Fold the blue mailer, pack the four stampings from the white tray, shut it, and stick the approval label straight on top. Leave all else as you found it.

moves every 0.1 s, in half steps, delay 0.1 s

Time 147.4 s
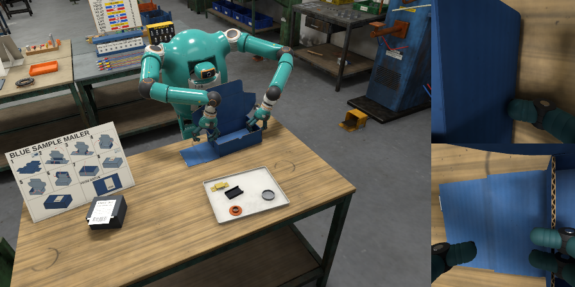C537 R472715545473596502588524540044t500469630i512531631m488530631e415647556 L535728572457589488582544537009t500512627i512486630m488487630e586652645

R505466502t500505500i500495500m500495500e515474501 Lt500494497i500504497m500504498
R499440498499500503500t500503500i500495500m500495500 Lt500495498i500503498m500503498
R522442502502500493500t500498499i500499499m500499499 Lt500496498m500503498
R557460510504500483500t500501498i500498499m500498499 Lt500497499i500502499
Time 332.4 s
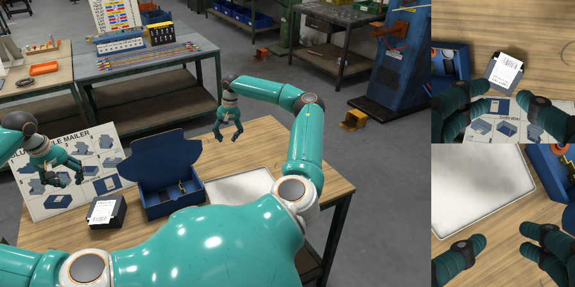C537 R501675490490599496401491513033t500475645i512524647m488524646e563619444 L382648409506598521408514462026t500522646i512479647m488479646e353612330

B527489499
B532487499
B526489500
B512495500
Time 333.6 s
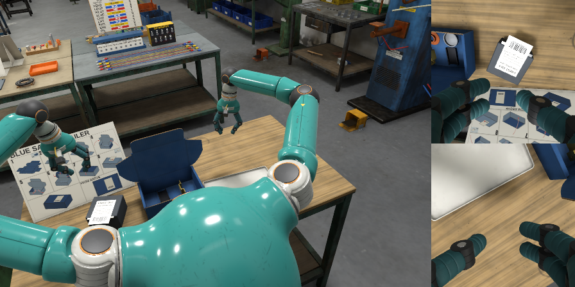C537 R501675504490599496401491513033t500475645i512524647m488524646e564619458 L383648423506598521408513463026t500522646i512479647m488479646e353612344

hold
R483496500502464499500t500503500i500497500m500497500 L508514531497530503500
R466490496506426500500t500503499i500497499m500498499 L516524558495560508500
R457490495506414498500t500502500i500497500m500497500 L516532571495570510500
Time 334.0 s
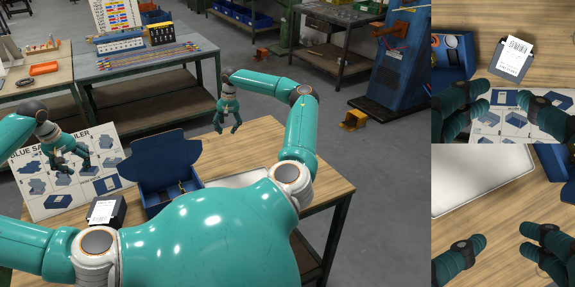C537 R500674504490599496400491502032t500475645i512524647m488524646e562619458 L383649425507598520405512471026t500522646i512479647m488479646e353612347

R457490495506414498500t500504499i500497499m500497499e457498510 L516530571495570510500
R459488494506412500500t500509498i500493499m500494499e460494507 L518530568495568510500
R461488493506412500500t500501500i500499500m500499500e460498507 L519530568495568510500
R461490493506414498500t500505499i500495499m500496499e460500507 L518532570495570510500
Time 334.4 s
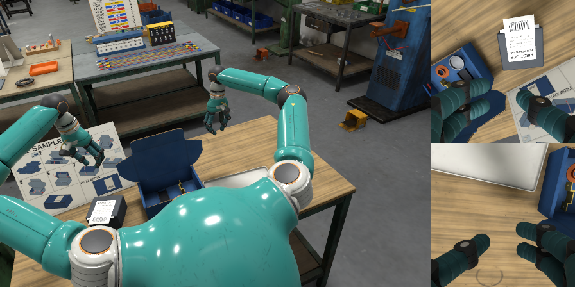C537 R490672503494600495421492440023t500480644i512520646m488520646e553619460 L387656441508599511403505524026t500522646i512479647m488479646e357617366

R459492494506414498500t500495502i500503501m500503501e459500505 L518532570495570510500
R459492494506414500500i500503501e461500504 L519532568497570510500
R459490492506414500500e462498502 L521528567497570510500
R456496491506414498500e460502502 L522534564497564510500
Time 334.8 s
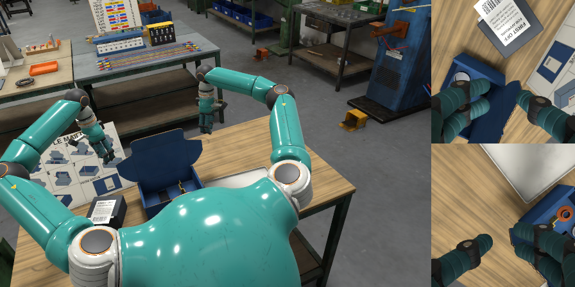C537 R481670502498600497475496403023t500480645i512519646m488520646e544619461 L391663456505600504429501570026t500522646i512479647m488479646e366621384

R454500492506418500500e460504502 L527538558497554508500
R454512487504440500500e467508502 L527536541498534505500
R461522487502466499500e472510500 L526526522
R477522492500486500500 L516518507
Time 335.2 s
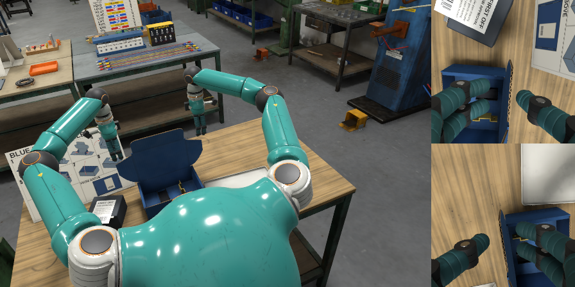C537 R472670500500600500532500405026t500478646i512521647m488521646e536620462 L397671468500600499461501592026t500522646i512479647m488479646e377624397

R490506497 L505506502
hold
R502500499500500500500
L500500500500502500500
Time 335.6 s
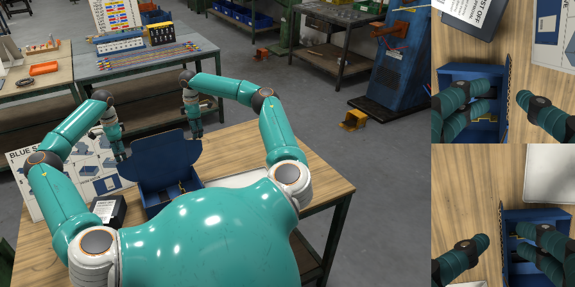C537 R468673498500600500538500407026t500478646i512521647m488521646e534621462 L399673469500600500462500592026t500522646i512479647m488479646e378625398

R500500500
R497510503499500498500t500505500i500495500m500496500 L496510501t500495500i500505500m500505500
R495528508495500498500 L488528509495500498500
R495542508t500505500i500495500 L487542511t500495500i500505500
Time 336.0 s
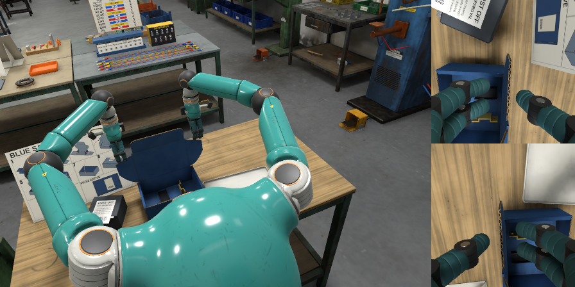C537 R468673499500600500538499407025t500478646i512520647m488521646e533622462 L399674469500600500462500593025t500521646i512479647m488479646e377625398

R498544505497500499500t500501500i500499500m500500501 L494544507t500496499i500503499
R500534500t500505498i500496499m500497499 L500534500500500500500t500490496i500508497m500507497
R501526497t500501500i500499500m500497500 L501524497t500499500i500501500m500501500
R501516497t500505499i500497499m500497499 L499516498t500502501
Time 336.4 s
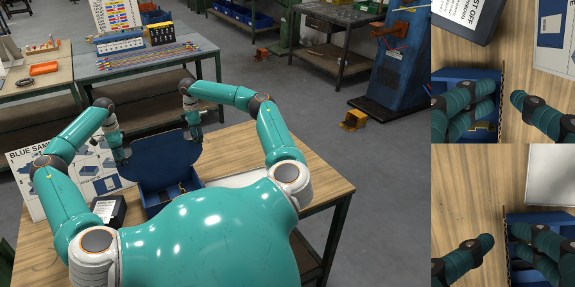C537 R468682500501600497538496408017t500483645i512516647m488518647e531627463 L397682471501600497462503593012t500514645i512485646m488485646e378630400

R500506500t500508497i500494498m500494498
Rt500499500i500501500m500500501
Ri500502501
hold
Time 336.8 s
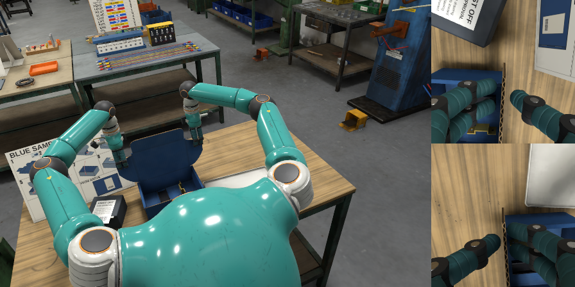C537 R468684500501600497538497408006t500489643i512512645m488513645e532628463 L397684470501600497462503593014t500516646i512485647m488485646e378631400

Rt500497501m500501500
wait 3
Rt500504500i500495500m500495500 Lt500495500i500505500m500504500
hold
Rt500504500i500495500 Lt500495500i500505500m500505500
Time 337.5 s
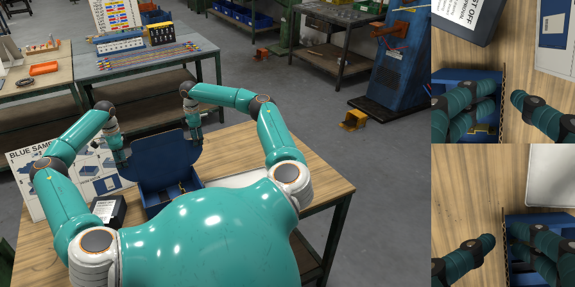C537 R468684499501600497538497408011t500485645i512513647m488514647e531628463 L397684470501600497462503593011t500514646i512487647m488486646e378631400

Rt500504500i500495500m500495500 Lt500495500i500505500m500505500
Rt500504500i500495500m500495500 Lt500495500i500505500m500505500
Rt500504500i500494500m500495500 Lt500495500i500505500m500505500
Rt500504501m500500499 Lt500500499i500501500m500505500
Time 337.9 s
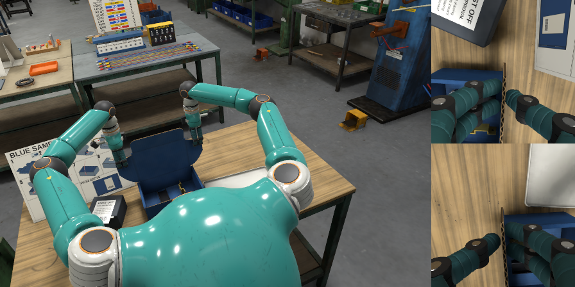C537 R468684499501600497538497408003t500489645i512509647m488509647e531628463 L397684470501600497462503593001t500510646i512491647m488491647e378631400

Rt500502499i500497499m500497499 L502500499t500494497i500505498m500504498
Rt500508496i500493496m500493497 Lt500488494i500509496m500508496
Rt500513492i500489494m500488495 L500500500t500482491i500512494m500510494
R501500497500510500500t500515492i500488494m500487495 L501498497500488500500i500512494e497492497
R503500490500530500500i500488494 L505498490500470500500m500511495
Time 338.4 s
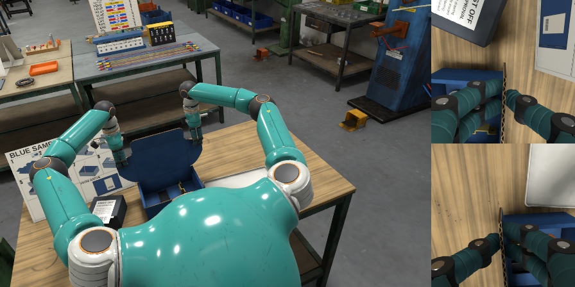C537 R468684499501600497538497408000t500491645i512506647m488508646e531628463 L397684470501600497462503593000t500508645i512493647m488493646e378631400

R504498481502550499500e517490500 L511498483501450502500
R504500473504568499500e523486500 L517498476501432504500t500484492
R503500463505580502500i500489495m500487494e532486499 L526500473505420502500
R500502455511588506500e537486496 L533502470511414502500
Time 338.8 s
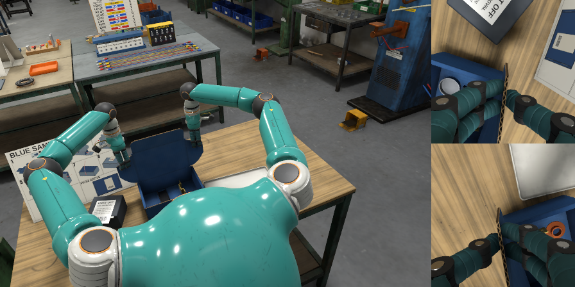C537 R469684496501600498503498400000t500492645i512505646m488508647e535626463 L399684467500600498432502573000t500508645i512494646m488492646e375630397

R495504453512590508500e531488497 L539504472516410502500
R488508453511590511500e518490497 L542506475515408501500
R484510457509588514500e513492499 L542510480516410498500
R483512461511586517500e511492500 L539512485522416496500
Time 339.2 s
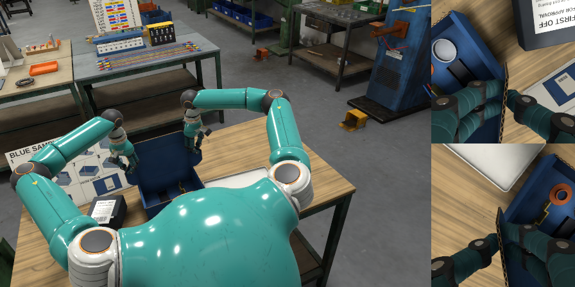C537 R468685486497600508440505420000t500491645i512505646m488507646e542623462 L406685461497600508401496514000t500508645i512494646m488493646e370629392

R486516463515576522500 L539516485526426496500
R488520464520564524500 L534520483531436497500
R496526467526544524500 L526526479537456503500
R507534467535520519500 L520534473540480510500
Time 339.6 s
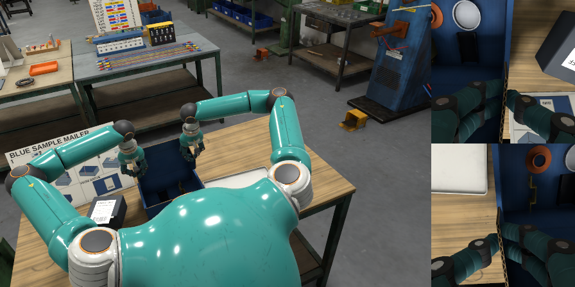C537 R465687478490596524406498466000t500491645i512505646m488507646e545622462 L414688457490597524409501458000t500508645i512494646m488493646e368629389

R513542467541504517500 L514542469541496517500
R516548470545498517500 L511548468544504520500
R516550475547496516500 L511550472545504521500
R510548477544496515500i500491496 L508548476542504520500
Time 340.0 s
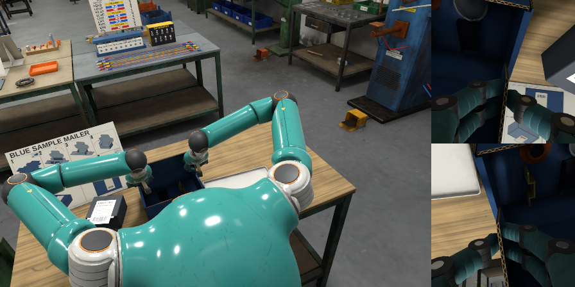C537 R467695471479583552404493473000t500491645i512505646m488507646e548626463 L418695451478582552412507452000t500508645i512494646m488493646e365635386

R508544482539498513500 L506544483537504518500
R506536487532498511500 L504536488531502514500
R503524492523500508500 L503524492521500509500e514536508
R501512497 L501512497508500505500
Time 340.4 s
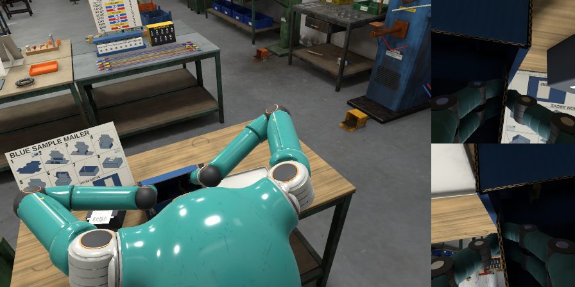C537 R469704467470561573406492468000t500491645i512505646m488507646e544640464 L419704447470561573410509457000t500508645i512494646m488492646e366648387

L500504500
L501502502500500500500i500510496m500513494
hold
Rt500508497i500495498m500494498 Lt500492496i500505498m500506497
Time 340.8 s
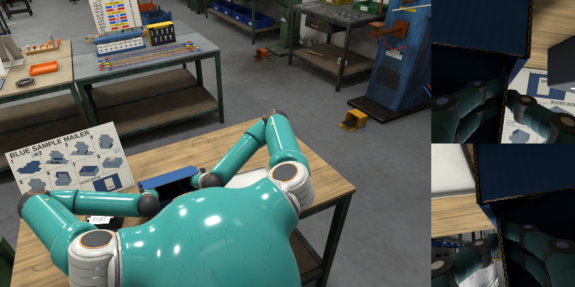C537 R469705467469557576406491468000t500491645i512505646m488507646e542643464 L419705446469557576410508457000t500508645i512494646m488492646e367650388

Rt500501500i500499500m500499500 Lt500501500i500501500m500500501
Rt500498500i500502500m500502500 Lt500502500i500499500m500498500
Rt500497500i500503500m500503500 Lt500502500i500497500m500497500
Rt500497499i500504499m500504499 Lt500503500i500496500m500496500
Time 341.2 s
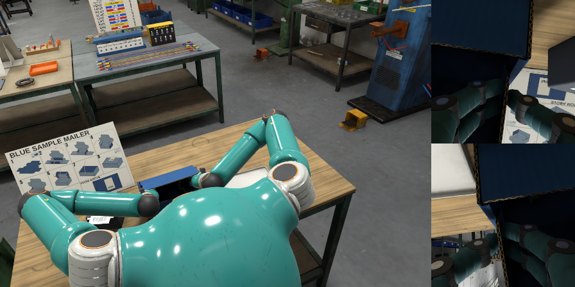C537 R469705467469557576406492468000t500490646i512506647m488508647e542643464 L420705446469557576410508457001t500510646i512494646m488492647e367650388

Rt500492500i500510500m500508500 Lt500507500i500491500m500492500
Rt500487500i500513500m500511500 Lt500512499i500487500m500489500
Lt500512499
Rt500495500 Lt500506499
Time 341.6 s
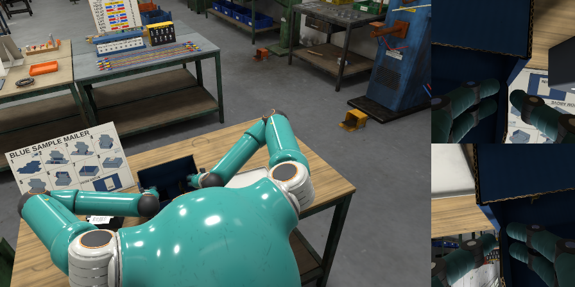C537 R469705467469558576406492468015t500482645i512514646m488515646e542643464 L420705447469557576410508457014t500517646i512486646m488485647e367650388

Lt500501500
R503496497497498497500t500502500 L500496494494502500500
R510490492491494488500i500501500 L499490487485506501500
R520482490485490482500e523450498 L492482479477508502500
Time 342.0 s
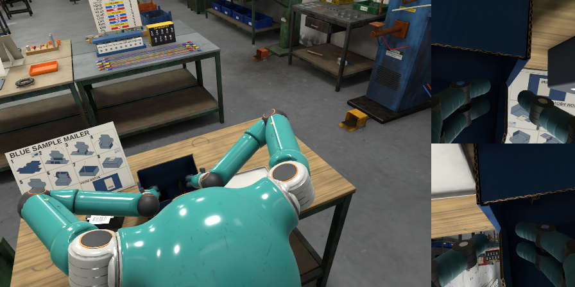C537 R469705466469559575406492468027t500477645i512520646m488521647e543642464 L420705446469559575410508457027t500523645i512479646m488479647e367649388

R531480492478490481500 L483480472470508499500
R543478501471494481500 L469480469466506494500
R557482515465498481500 L449484468462502489500
R564486527461500483500 L434486474460500485500
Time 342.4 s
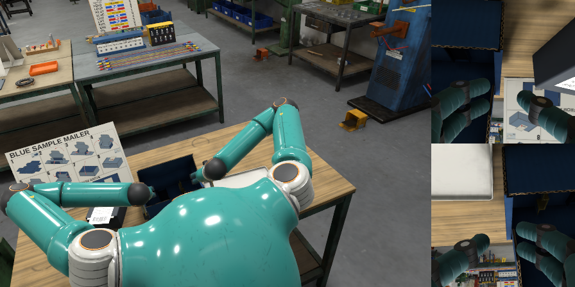C537 R476701465474574563407500462026t500478645i512521646m488521647e552630462 L416701440474574563408500462027t500523645i512479646m488479647e362638382

R565488535460500485500 L428488480461500483500
R547490529470500490500 L446492487471500485500
R521494516485500495500 L474496495486500492500e493478477
hold
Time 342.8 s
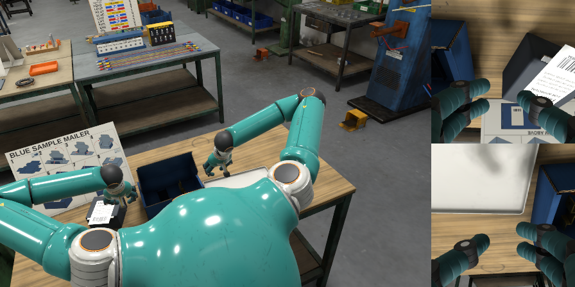C537 R489698471483590541408500462026t500478645i512521646m488521647e569620456 L402699435483590541407500462027t500523645i512479646m488479647e355628366

hold
hold
hold
R501502497
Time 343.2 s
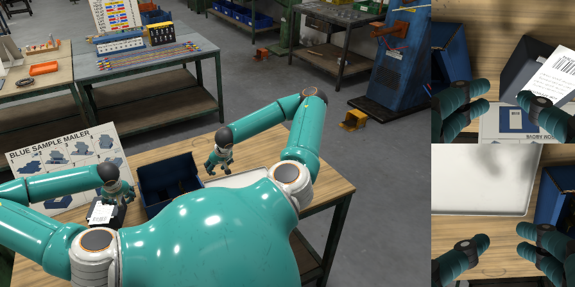C537 R490698471484591539408500462026t500478645i512521646m488521647e569620456 L401699435484591539407500462027t500523645i512479646m488479647e355627366

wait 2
L499500498
hold
L500500500
R501500502497504503500t500495500i500505500m500504500 L500492500499496498500t500504500i500495500m500495500
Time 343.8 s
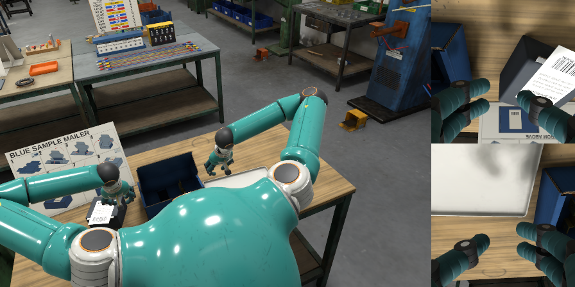C537 R490699471484591539408500462026t500478645i512521646m488521647e569620456 L401699435484591539407500462027t500523645i512479646m488479647e355627366

R505502513477520519500t500487500i500513500m500513500 L496452500492482490500t500513500i500487500m500487500
R510502526454538537500t500479500i500521500m500521500 L490406497485466482500t500516500i500484500m500484500
R513502534446546544500t500474500i500526500m500526500e561508468 L491386499481458479500
R513504534445548547500t500472500i500528500m500528500e551514472 L495386504481454477500
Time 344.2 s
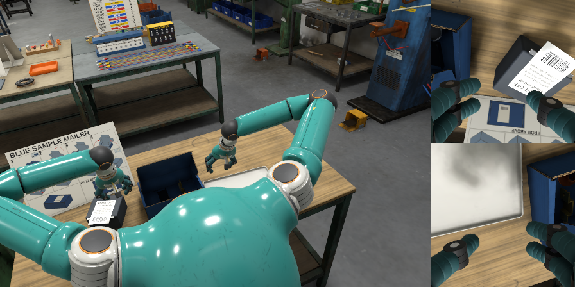C537 R491699474473594522404476484055t500463646i512535647m488535647e576621453 L400685434486595530416505446051t500535645i512467646m488467647e355621365

R510506532443548546500t500473500i500529500m500526500 L510394522483448477500
R508510531442546544500t500479501i500525500m500521500 L531410542483440479500
R505508535438542541500t500487500i500515499m500516499 L551424562485436484500
R504512533435538538500t500492499i500507499 L566444571489436487500e569468591
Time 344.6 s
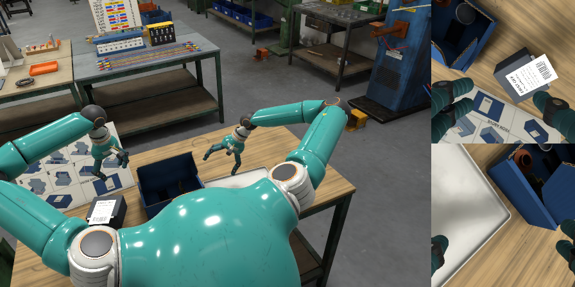C537 R492700481446584496420450534117t500432646i512569647m488565647e585626448 L404663440494599513447507415059t500539645i512463646m488463647e361612371

R496516527430534535500t500494499 L572460577491438488500e577474590
R490516525427530532500t500497499i500501500e484586515 L575472578493442492500e584482586
R485522523424524531500m500501500e473614513 L578492579495446493500e587494582
R483522524422520532500e460626507 L580506581499450496500e591502574
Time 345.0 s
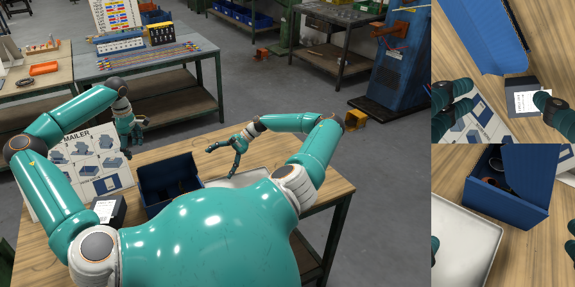C537 R490704487421554470448468579126t500427645i512572646m488572647e583648451 L423655459498600502496502400059t500539645i512463646m488463647e383606396

R480526521422518530500e443630503 L579516579499456498500e597510568
R474528516421516528500e428628496 L578522575499458498500e601518562
R461530511425514527500e414620488 L572524565499464498500e597520551
R451532502432512524500e411604481 L562524551499470498500e585520536
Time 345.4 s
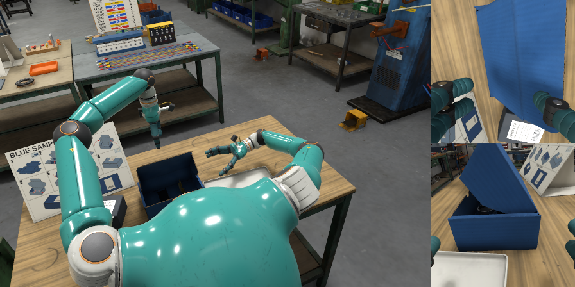C537 R485708490410518460461506592126t500427645i512572647m488572647e572669451 L438659474499600500525500403059t500539645i512463646m488463647e400608407

R447524490458506514500e436572479 L543522524502480499500
R449514483486502503500e466542483 L528520500502490499500
R467506487498502501500 L512512493502496499500
hold
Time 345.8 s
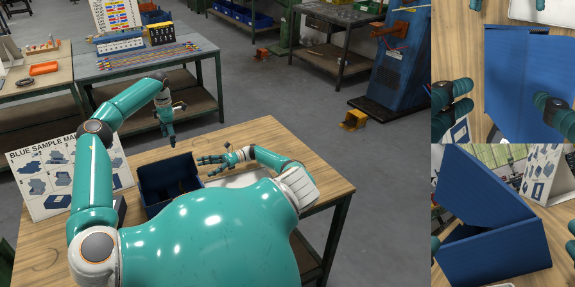C537 R474712488408500462463527589126t500427645i512572647m488572647e558686447 L447663478500600499538500407059t500539645i512463646m488463647e412612412

R501500502 L500502500
hold
hold
hold
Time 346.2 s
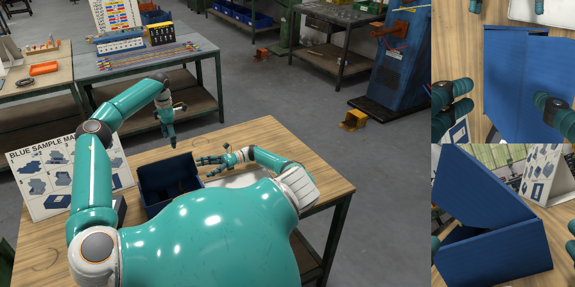C537 R474712488407500462464526589126t500427645i512572647m488572647e558687446 L447664478500600500538500407059t500539645i512463646m488463647e411612412

R478500493
R459500488e480518493
R456500485e478524487
R464502484e484522487
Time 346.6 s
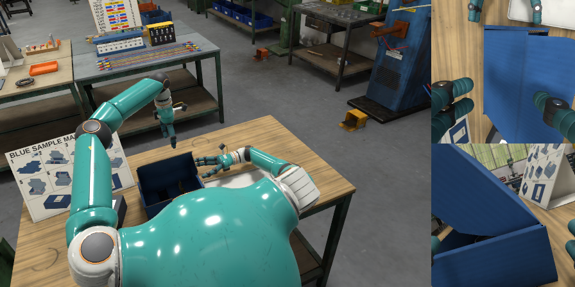C537 R467712486407500462463526589126t500427645i512572647m488572647e555690445 L447664478500600500538500407059t500539645i512463646m488463647e411612412

R475500484e494514490
R484500487e500508494
Re501504497
hold
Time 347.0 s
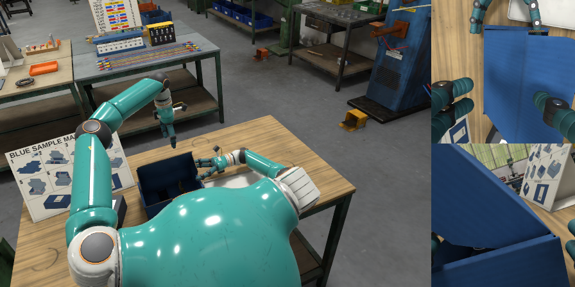C537 R463712483407500462464526589126t500427645i512572647m488572647e554692443 L447664477500600500538500407059t500539645i512463646m488463647e411612412

R500500500
hold
L502502495
L510518475
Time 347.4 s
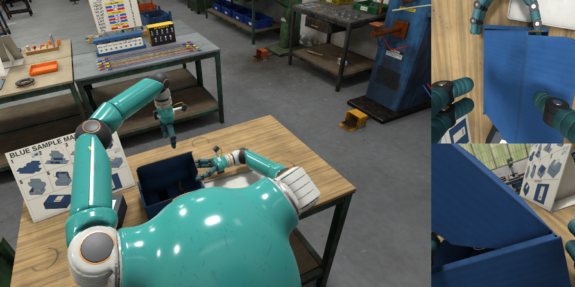C537 R463712483407500462464526589126t500427645i512572647m488572647e554692443 L447664477500600500538500407059t500539645i512463646m488463647e411612412

L518534452
L520540445
L518536452
L515532462506500504500
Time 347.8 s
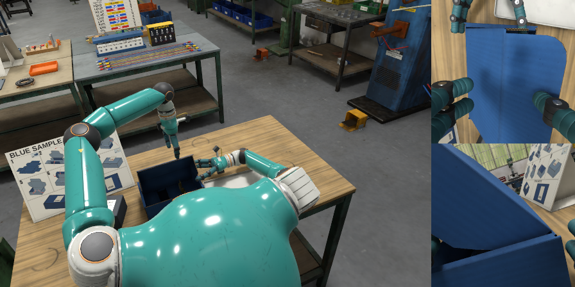C537 R463712483407500462464526589126t500427645i512572647m488572647e554692443 L451671468500600500538500407059t500538645i512463646m488463647e404612410

L514528469514500508500
L512532474520500507500e482486487
L508540477523500508500t500502501
L505546485523500508500t500503501
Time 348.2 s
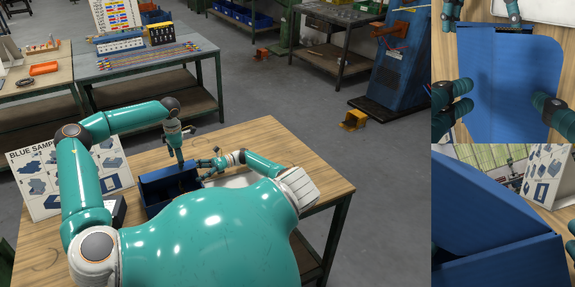C537 R463712483407500462464526589126t500426645i512572647m488572647e554692443 L454677462495599512537513408057t500537645i512463646m488463647e399611408

L500552496520500507500
L495554510t500504501
L490552523498500501500t500505501
Rt500501501 L484544536490500497500
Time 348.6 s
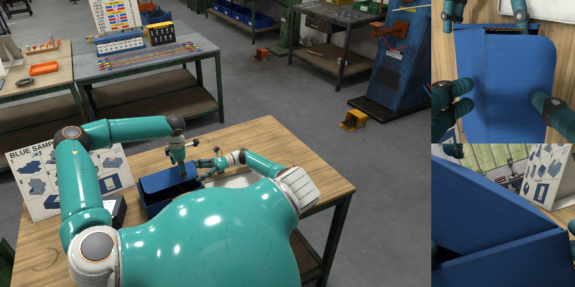C537 R463712483407500462464525590126t500426645i512572647m488573646e554692443 L454688462491597523537524410058t500538646i512463646m488463647e398613408

R501498502497498499500m500498501 L483538541484500493500
R504500505499484498500 L487526528483500494500t500502500
R508502510499472498500m500497501 L492514514487500494500
R506502510499472498500t500501500m500496501 L495506508492500495500t500499500
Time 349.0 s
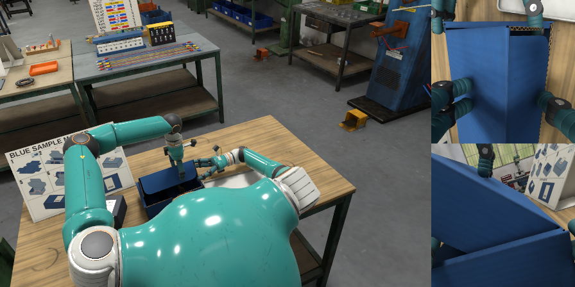C537 R464712484411500455456525586126t500427646i512572647m488574646e550690445 L452694468495599511537512408063t500543646i512463646m488463647e400621411

R504502505499478498500 L496506506492500497500t500495500i500504500m500504500
R504500500499486498500t500500499m500499500 L496504506493500498500t500493499
R504498499500492500500e439466513 L498504505496500500500
Rm500499501e466482507 Lt500493499
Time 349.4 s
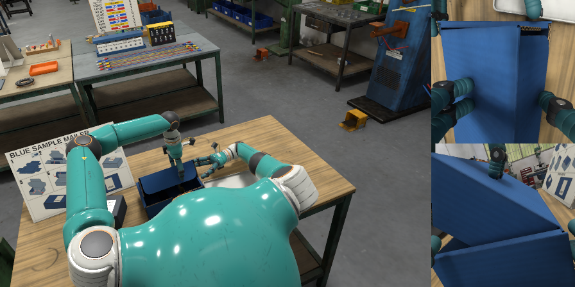C537 R466712485418500443445526579126t500428645i512572647m488573646e527678453 L451695468498600505538506408062t500543646i512464646m488464647e401623412

Rt500499500
R500500500
Rm500497501
Rm500496501 L496508501i500503500
L496516501500496500500e502500499
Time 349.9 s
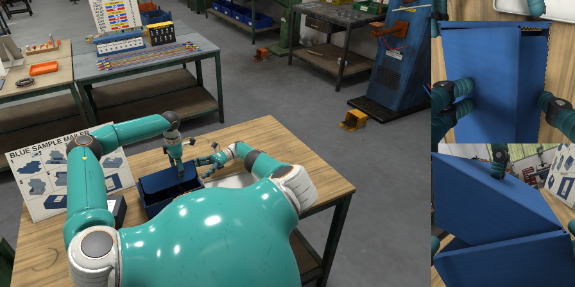C537 R466712485418500442444526579126t500427645i512572647m488574646e526677453 L451695468498600506538506408061t500542645i512464646m488464647e401623412

Rm500496502 L497524497506496504500
L501530491516498509500
Rm500495502 L501532487521498511500
L501532487523498510500
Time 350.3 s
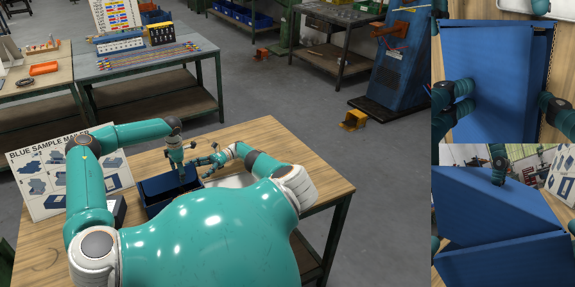C537 R466712485418500442444526579126t500427645i512572647m488574646e526677453 L452698467495599513539514409060t500542645i512465646m488465646e400622412

Rm500494502 L502532489523500510500
Rm500494502 L502532489523500510500
Rm500494502 L501526491518498508500
Rm500494502 L499514496m500503500
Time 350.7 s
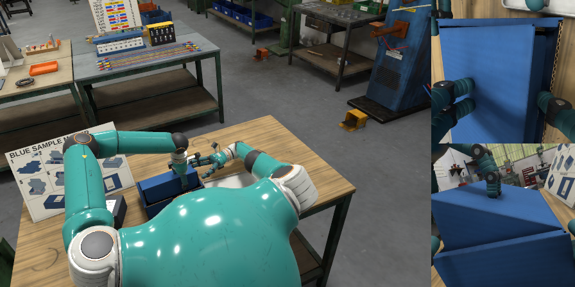C537 R466712485418500443444526579126t500427645i512572647m488573646e526677453 L453704465487594532537534414060t500542645i512464646m488464646e400621411

Rm500494502 L496506500501500502500
Rm500493502
L496504501
L499504498493498498500t500497500i500502500m500502500
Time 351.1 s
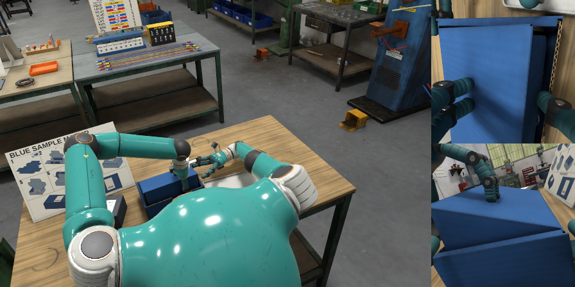C537 R466712485418500442444526579126t500427645i512572647m488573646e526677453 L453705464485592536536539415061t500542645i512464646m488464646e400621411

L504504488485498495500t500499500i500501500m500501500
L505506481477500492500t500501500i500499500m500499500
L503506486472500489500t500503500i500499500m500499500
Rm500502499 L503508490470500488500t500504500i500498500m500498500
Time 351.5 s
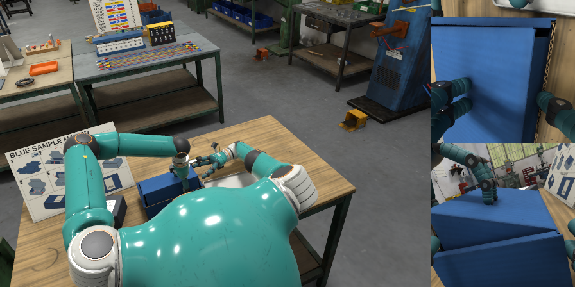C537 R466712485418500442444526579126t500427645i512572647m488568648e526677453 L454705461488595527538530412064t500542645i512461646m488461647e400622411

Rm500505499 L503512492470500488500t500507500i500493500m500493500e501522504
L502516493472500489500t500503500i500493500m500493500e504522505
Rm500503499 L501514497477500490500i500494500m500494500
L498512501484498493500i500495500
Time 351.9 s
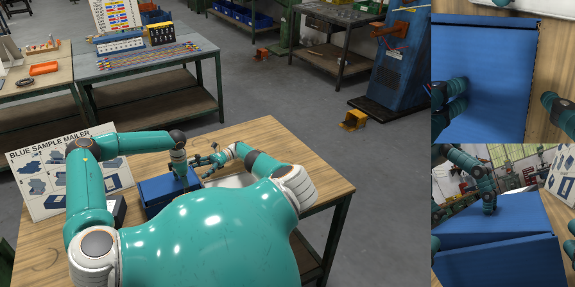C537 R466712485418500442444526579126t500427645i512572647m488572647e526677453 L455707459497600505539506408076t500548645i512455646m488454647e400627412

L498514501492500497500m500497500
L498516501i500500501
L498512501497500499500i500502500
L499508503
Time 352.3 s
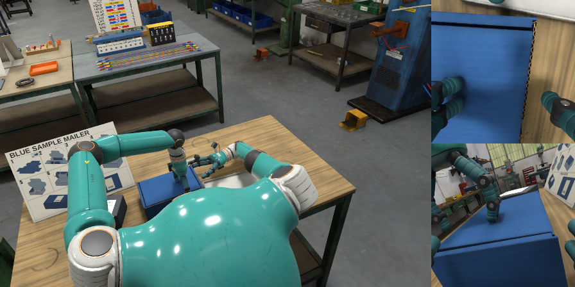C537 R466712485418500442444526579126t500427645i512572647m488572647e526677453 L455709459500600501539501408078t500547645i512451646m488453646e400629412

Li500503500
hold
Lm500499500
Li500503500
R510500505499502498500t500508500i500492500m500492500e523510498 L500498500t500494500i500509500m500507500
R532500518499508498500t500512500i500488500m500488500e556520496 L500482500t500489500i500513500m500512500
